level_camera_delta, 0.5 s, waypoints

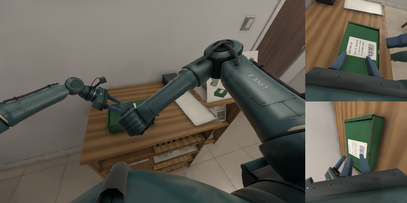R -102 373 331, -23 65 72, 38 74 -55, 22. L -181 396 404, 67 72 19, 25 2 -97, 58. Base. Head -15 42. Camera 500, 0 67 74, 100 0 0

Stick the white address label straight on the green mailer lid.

R499506530489456454506 L480505480503500491546 B500500500
